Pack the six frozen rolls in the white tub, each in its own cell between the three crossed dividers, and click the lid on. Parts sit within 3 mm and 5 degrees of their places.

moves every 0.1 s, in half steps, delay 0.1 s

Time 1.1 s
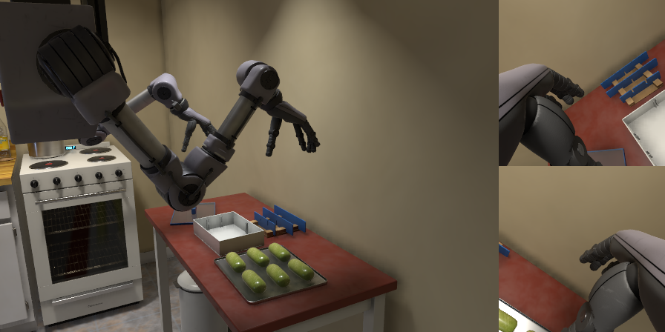C513 R524556520501600499589500546096t515488623i526605624m505606625r484606622l460602603e459566473 L456566593500600500411500454096t515512623i526395624m505394625r484394622l460398603e361550598

hold
B501500495
B503500481
B505501462
B507501446
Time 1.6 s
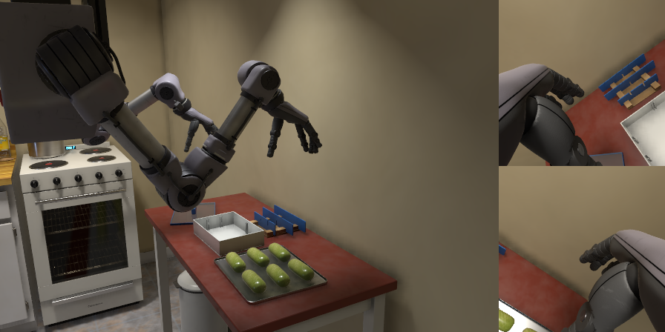C513 R526556516501600499590500544096t515488623i526605624m505606625r484606622l460602603e460566472 L460566591500600500410500457096t515512623i526395624m505394625r484394622l460398603e364550599

B509501436
B510500435
B509500441
B507501451
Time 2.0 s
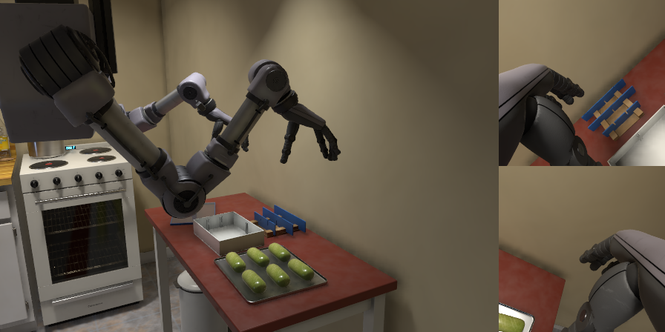C513 R534556494501600499596500527096t515488623i526605624m505606625r484606622l460602603e461567463 L483566579500600500403500474096t515512623i526395624m505394625r484394622l460398603e388550603

B504501469
hold
hold
hold
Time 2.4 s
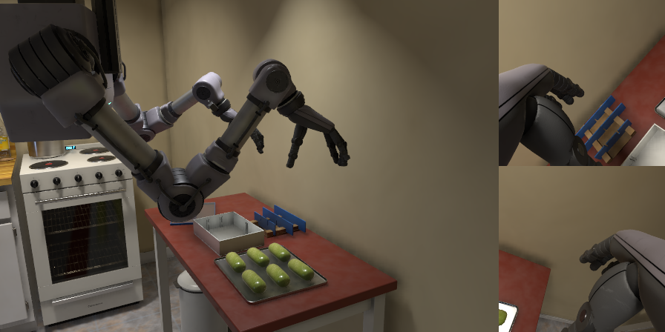C513 R536556484501600499598500520096t515488623i526605624m505606625r484606622l460602603e461567457 L492566573500600500402500481096t515512623i526395624m505394625r484394622l460398603e402551604

hold
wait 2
Lr500504501
Lr502523499l503512505
Lr505557480l509542503
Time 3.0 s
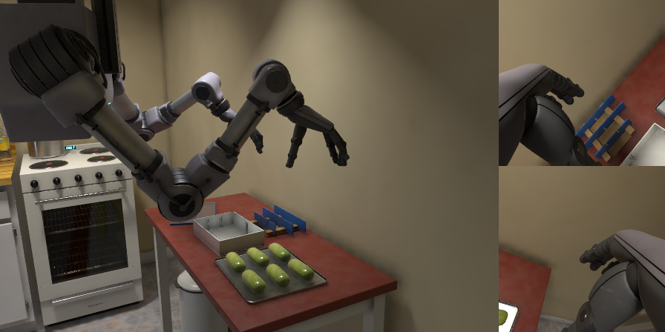C513 R536556484501600499598500520096t515488623i526605624m505606625r484606622l460602603e461566457 L491566573500600500402500481096t515512623i526395624m505394625r484394622l460398603e402550604

Lr504560455l513562480
Lr503540449l510550456
Ll504523455
Lr500502487
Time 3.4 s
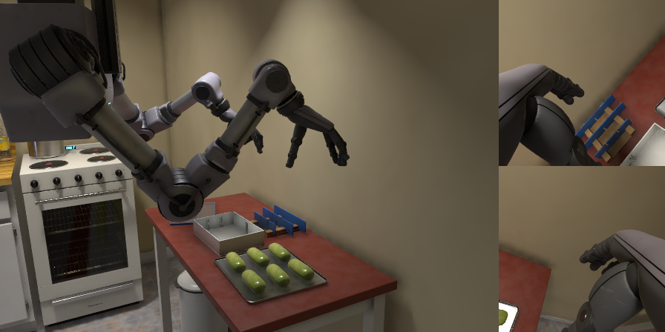C513 R536556484501600499598500520096t515488623i526605624m505606625r484606622l460602603e461566457 L491566573500600500402500481096t515512623i526395624m505394625r489459583l473460587e402550604

Lr500500494
Ll500500497
L500502497497500500500
L501504490492498500500
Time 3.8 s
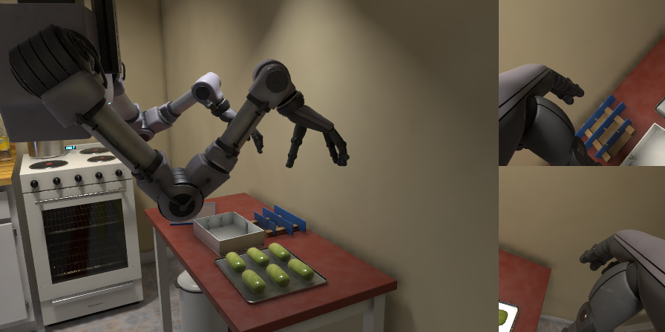C513 R536556484501600499598500520096t515488623i526605624m505606625r484606622l460602603e461566457 L491566573500600500402500481096t515512623i526395624m505394625r489460567l473462561e402550604

L504506482482494499500
L505508472472492501500
L506508464462488502500
L507506457453484503500
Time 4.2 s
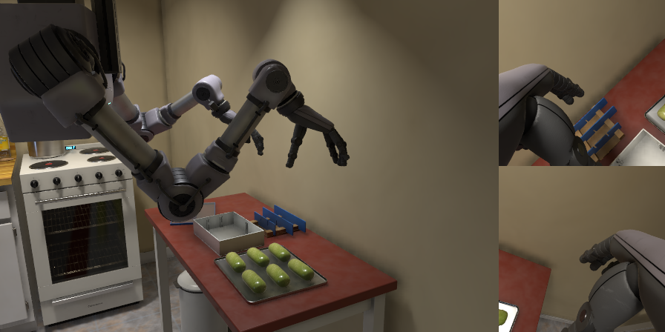C513 R536556484501600499598500520096t515488623i526605624m505606625r484606622l460602603e461566457 L492567569500599488403498478096t515512623i526395624m505394625r489460566l473462560e401552604

L509504450445480503500
L510500446435476505500
L511492442425472509500
L511480445418470514500
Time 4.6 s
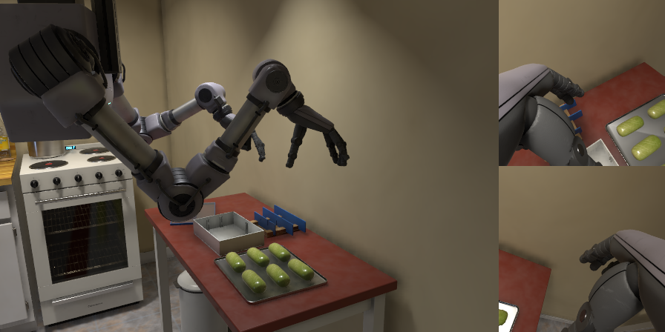C513 R536556484501600499598500520096t515488623i526605624m505606625r484606622l460602603e461566457 L493568558501588452406484468096t515512623i526395624m505394625r489460566l473462560e401555601

L510468449416468516500
L509456453410466519500
L506442459406468524500
L502430469405472528500
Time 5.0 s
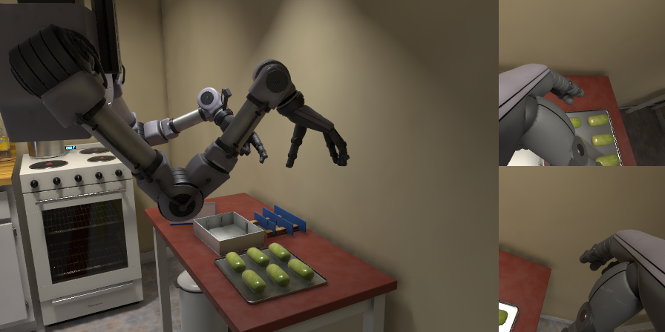C513 R536556484501600499598500520096t515488623i526605624m505606625r484606622l460602603e461566457 L496560545509546412418453467096t515512623i526395624m505394625r489460566l473462560e398559598

L498420482403474532500
L497414497401476538500
L499414513395478544500
L504420531391480548500
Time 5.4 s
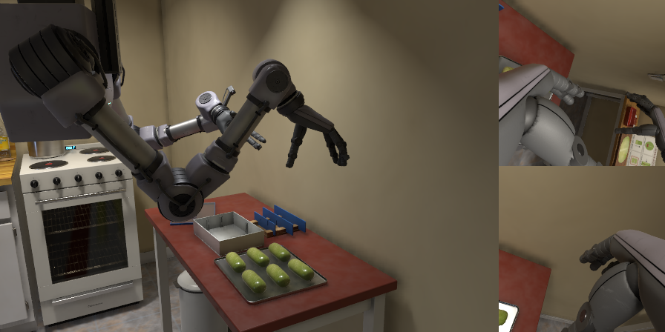C513 R536556484501600499598500520096t515488623i526605624m505606625r484606622l460602603e461566457 L496542541525484404438422497096t515512623i526395624m505394625r489460566l473462560e394561595

L508430549387482553500
L513444568383486560500
L519462584379488564500
L521484594377492566500
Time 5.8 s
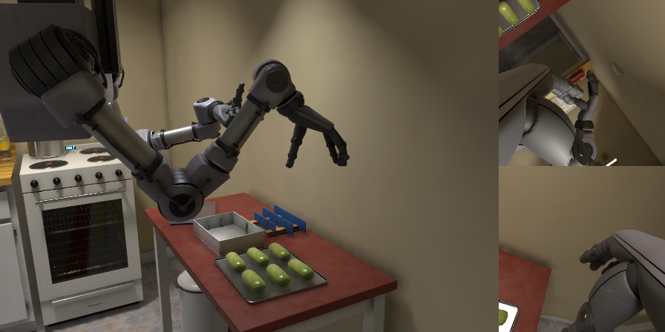C513 R536556484501600499598500520096t515488623i526605624m505606625r484606622l460602603e461566457 L499525552552436443466423555096t515512623i526395624m505394625r489460566l473462560e388562594

L521508600374494566500
L520532601373498567500
L517554596373500567500
L514574590370502567500
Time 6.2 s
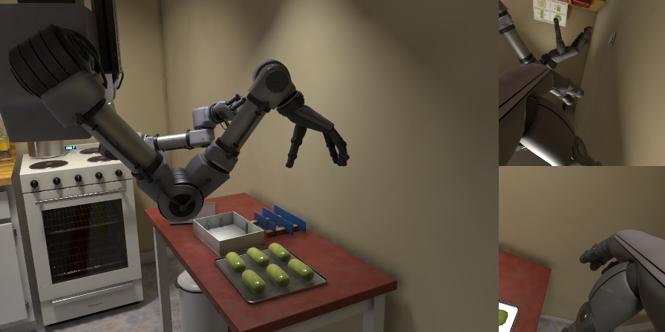C513 R536556484501600499598500520096t515488623i526605624m505606625r484606622l460602603e461566457 L505526574585447501488483598096t515512623i526395624m505394625r489460566l473462560e382562592

L509592578369504563500
L503606561371502560500
L498624548369500563500
L498634531372494566500
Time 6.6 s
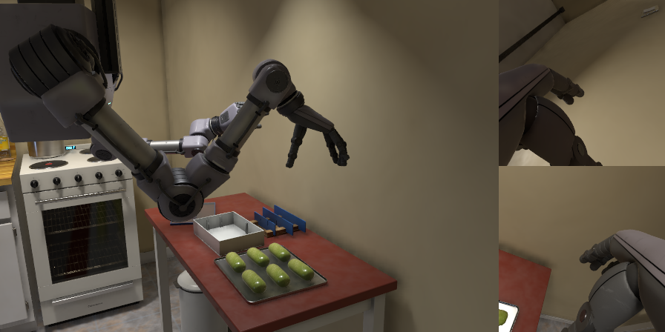C513 R536556484501600499598500520096t515488623i526605624m505606625r484606622l460602603e461567457 L508547592597506522479563575096t515512623i526395624m505394625r489460566l473462560e376562590

L502628513390488564500
L504610496418486557500
L505592489441484551500
L504578484453484547500
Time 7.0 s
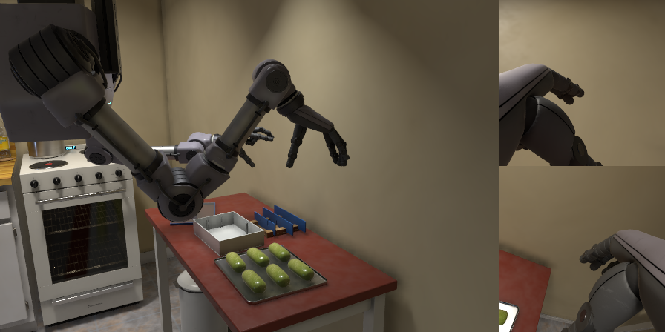C513 R536556484501600499598500520096t515488623i526605624m505606625r484606622l460602603e461566457 L507574595581558501442581512096t515512623i526395624m505394625r489460566l473462560e374565585

L498566482459484544500
L494560480461486541500
L491554480467486538500
L491548478470486535500
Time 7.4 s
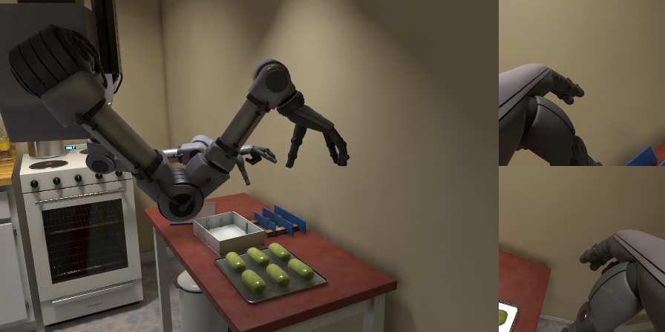C513 R536556484501600499598500520096t515488623i526605624m505606625r484606622l460602603e461566457 L506590590560579487420558482096t515512623i526395624m505394625r489460566l473462560e377571579

L488540478471486530500
L488534478474488528500
L488530481479490525500
L490524482482490522500
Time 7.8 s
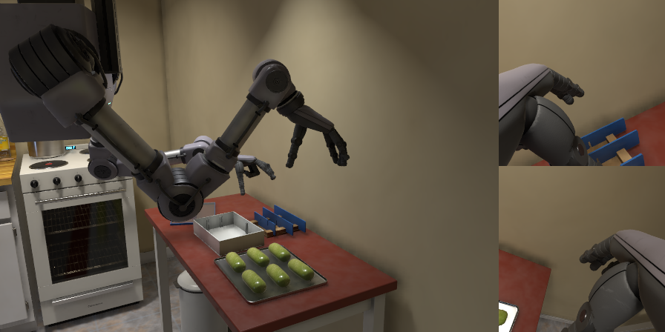C513 R536556484501600499598500520096t515488623i526605624m505606625r484606622l460602603e461566457 L503599585543586475413533464096t515512623i526395624m505394625r489460566l473462560e381574573

L490520485485492519500
L493514487488494513500
L494510492490496510500
L496506493494498506500
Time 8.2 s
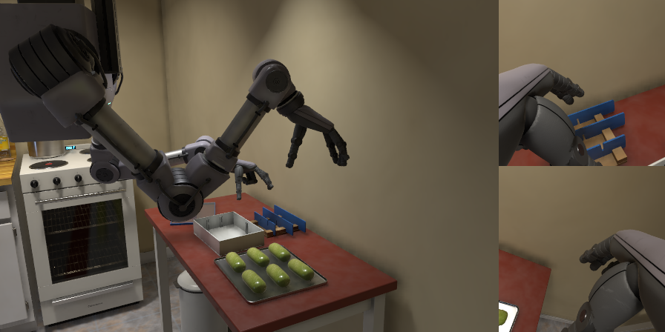C513 R536556484501600499598500520096t515488623i526605624m505606625r484606622l460602603e461566457 L500603582534588467412517456096t515512623i526395624m505394625r489460566l473462560e383576570

hold
hold
hold
L501504501t500498501i500502501m500502500
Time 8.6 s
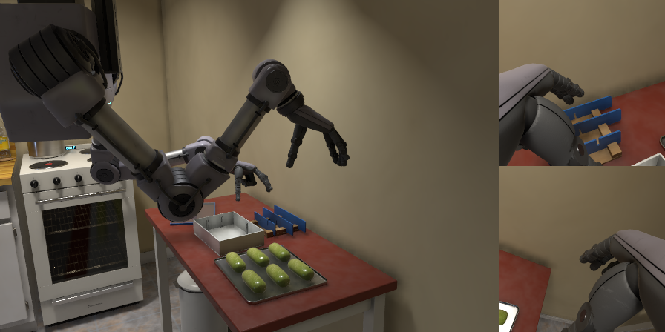C513 R536556484501600499598500520096t515488623i526605624m505606625r484606622l460602603e461566457 L500604581532588465412513454096t515512623i526395624m505394625r489460566l473462560e383577570

L504508504t500495501i499505501m500506500
L507508504t500492501i499508501m500509500
L507508504t500490501i499510500m500510500
L506508503t500489500i499510500m500511500
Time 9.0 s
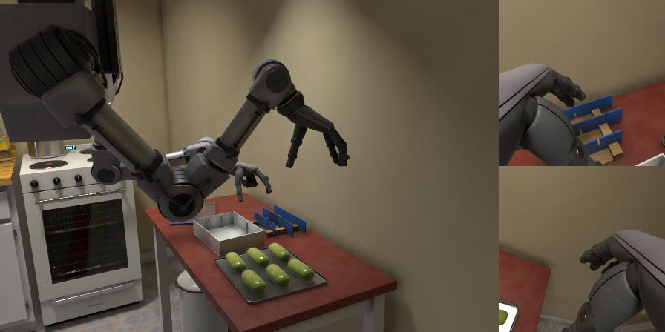C513 R536556484501600499598500520096t515488623i526605624m505606625r484606622l460602603e461566457 L501606581531588465412513455089t515506624i525402626m505401625r489460566l473462560e384577570

L506508503500498500500t500489500i499510500m500511500
L506510503t500489500i499510500m500511500
L507510504t500489500i499511500m500511500
L507512504t500488500i499511500m500511500
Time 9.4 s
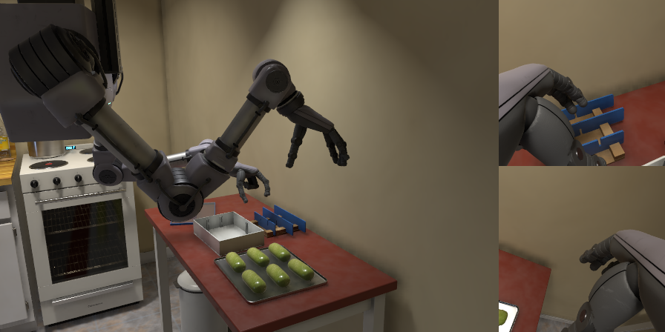C513 R536556484501600499598500520096t515488623i526605624m505606625r484606622l460602603e461566457 L502608582532588465412513454063t515493624i524414626m505414625r489460566l473462560e386578568

L507512504t500489500i499511500m500512500
L507516504t500490500i499510500m500511500
L509514505t500492500i500505500m500505500
L510516507501500501500t500498500i500504500m500504500
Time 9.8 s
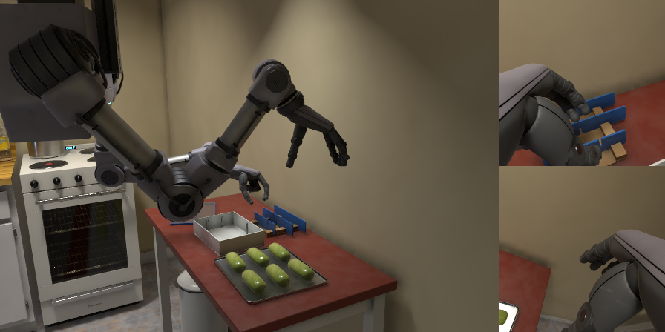C513 R536556484501600499598500520096t515488623i526605624m505606625r484606622l460602603e461566457 L504610583532588465412513454037t515480625i523428626m505428625r489460566l473462560e387578568

L510516507i500501500m500501500
L509516505t500496499i500505499m500504499r500500499l500500499
L509516505t500499500i500501500m500501500r500500499l500500499
L510516504t500497500i500502500m500502500
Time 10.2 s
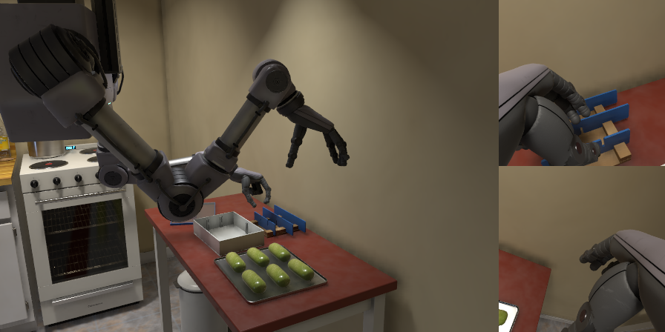C513 R536556484501600499598500520096t515488623i526605624m505606625r484606622l460602603e461566457 L505614584531589466412513454030t515477624i522431625m505431625r489460566l473462559e390579567

L509514503t499500500i500498500m500499500r500500501l500500501
L506512503i500499500m500499500r500500501l500500501
L504508504
L504506504t500501500
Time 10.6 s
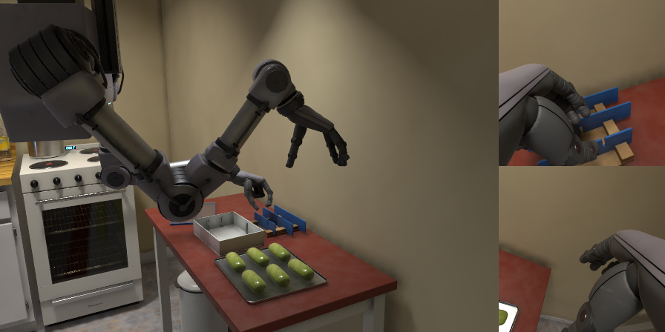C513 R536556484501600499598500520096t515488623i526605624m505606625r484606622l460602603e461566457 L507616585531589465412513454030t515476624i523430625m505431625r489460566l473462560e392579566

L503508503
L503510503
L504508501
L504508501
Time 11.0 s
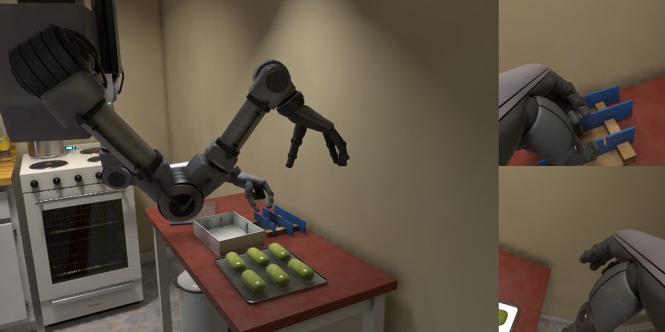C513 R536556484501600499598500520096t515488623i526605624m505606625r484606622l460602603e461566457 L508618585531589466412513454031t515476624i523430625m505430625r489460566l473462560e393579566

L503508503
L501506501
hold
hold
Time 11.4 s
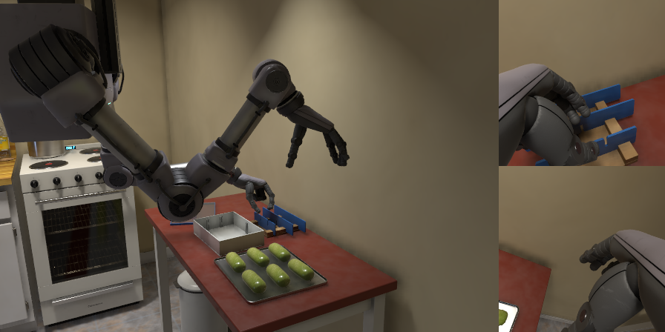C513 R536556484501600499598500520096t515488623i526605624m505606625r484606622l460602603e461566457 L508619586531589466412513454031t515476624i523430625m505430625r489460566l473462560e394580565

hold
L500508500t500497500i500504500m500503500
L500518500t500495500i500505500m500505500
L501528499i500505500
L500534497t500496500i499505500m500505500
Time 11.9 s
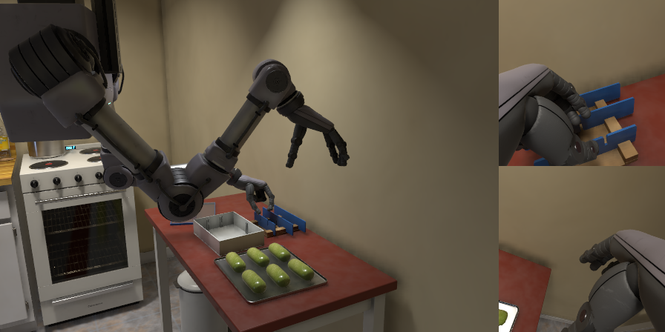C513 R536556484501600499598500520096t515488623i526605624m505606625r484606622l460602603e461566457 L508621586531589466412513454026t515474624i522433625m505433625r489460566l473462560e395580565

L499534499t500496500i500505500m500505500
L499530501i499505500m500505500
L501524501t500497500i499506500m500505500
L501514499t500496500i499506500m500505500
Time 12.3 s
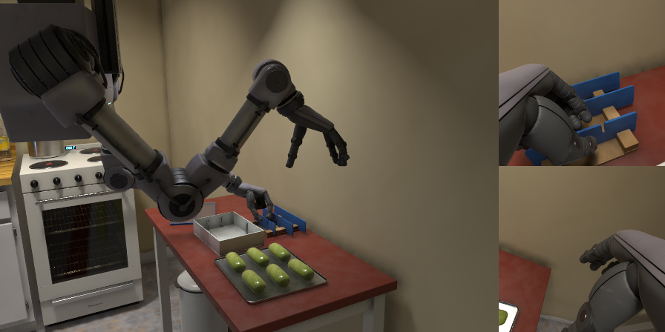C513 R536556484501600499598500520096t515488623i526605624m505606625r484606622l460602603e461566457 L508628585531589465412513454015t515469624i522439626m505439625r489460566l473462560e396581563

L500506500i499506500m500505500
L499502501t500496500i499506500m500505500
Lt500496500i500505499m500505500
Lt500496500i500504499m500505500
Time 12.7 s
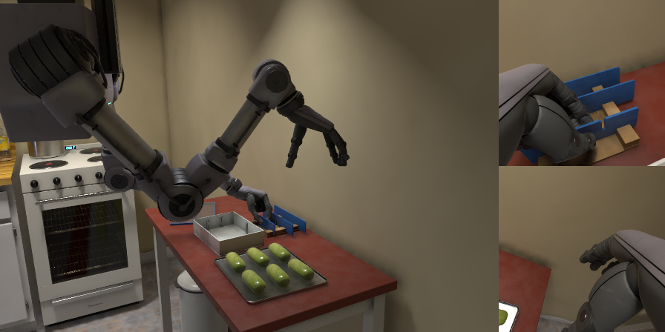C513 R536556484501600499598500520096t515488623i526605624m505606625r484606622l460602603e461566457 L508630585531589466412513454005t515465624i521446626m505445625r489460566l473462560e396581562

Lt500496500i500502499
Lt501496499i500503499m500502499r500500499
L500496500t502486495i499508497m500506496r500500497l500500498
L500478500t503477489i499513494m500511493
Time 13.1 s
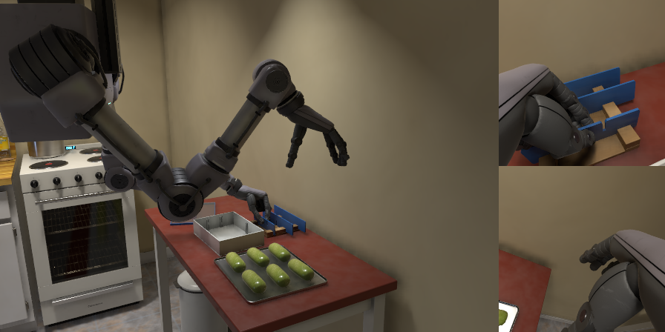C513 R536556484501600499598500520096t515488623i526605624m505606625r484606622l460602603e461566457 L508630586531589466412513454000t515463625i521448625m505448626r489460566l473462560e396581562

L500458500500502500500t503475489i499514494m500512493r500500497l500500497
L496448499499512501500i499515494m500512493r500500497
L493450496499524501500r500500497l500500498
L486458492500534500500m500511494r500500497l500500498
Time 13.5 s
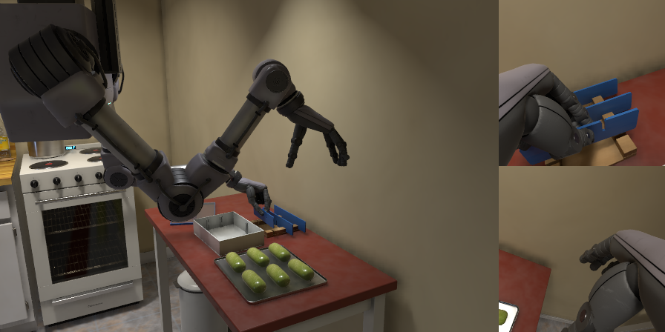C513 R536556484501600499598500520096t515488623i526605624m505606625r484606622l460602603e461566457 L508621585529589464410512458000t515461624i521449625m505449624r489460562l473462557e395580565

L478470488499538499500t503475489r500500497l500500498
L474478487499538499500
L474484487500538500500r500499497l500499498
L476486485499540501500
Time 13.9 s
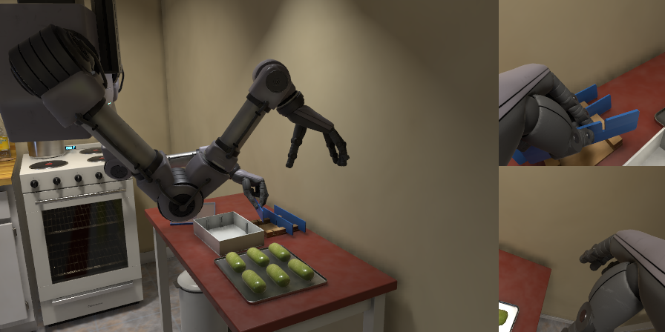C513 R536556484501600499598500520096t515488623i526605624m505606625r484606622l460602603e461566457 L503615583519589458402513483000t515461624i521449625m505449625r489460559l473462555e392575576

L476490485499540501500
L474490487500540500500r500499499l500499498
L476494485500538500500
L476494485497538500500
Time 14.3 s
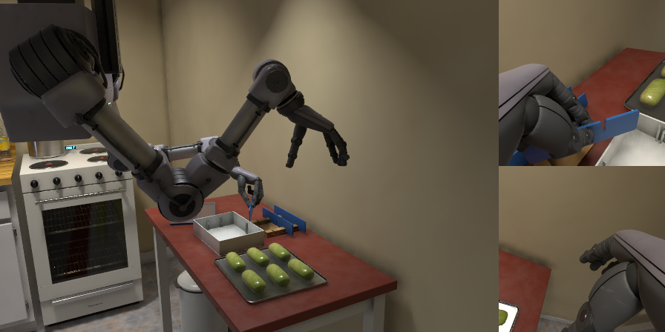C513 R536556484501600499598500520096t515488623i526605624m505606625r484606622l460602603e461566457 L497613579507589455401513511000t515461624i521449625m505449625r488459556l473461552e392570584

L476494485497538500500r500499499l500499499
L474494487500538500500
L477496484500538500500
L477498484500540500500
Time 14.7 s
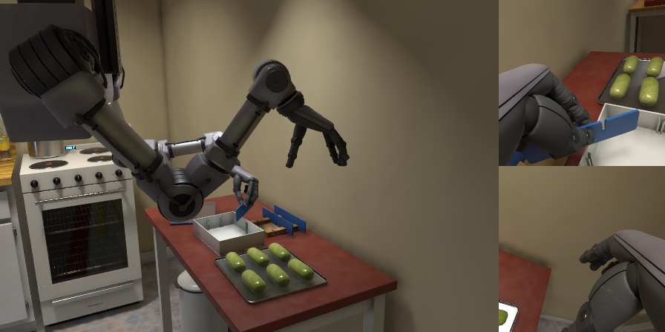C513 R536556484501600499598500520096t515488623i526605624m505606625r484606622l460602603e461566457 L492612576494589454408513537000t515461624i521449625m505449625r488458556l472460551e395568587

L474500484499540501500
L474500484499538501500
L473502482500538500500
L473504482501538501500
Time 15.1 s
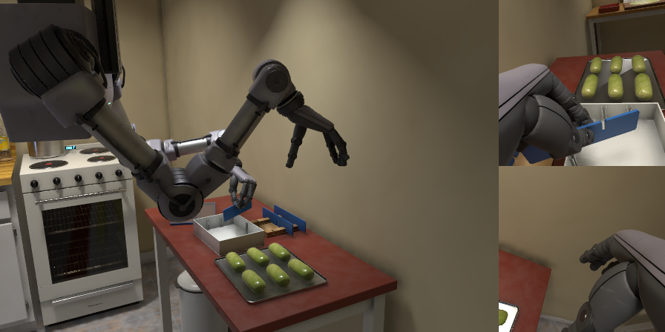C513 R536556484501600499598500520096t515488623i526605624m505606625r484606622l460602603e461566457 L486612573482588457422513561000t515461624i521449625m505449625r488457555l472460551e400568587

L471506481501538501500
L473510480500538500500
L474514481500536500500
L481516488499528501500
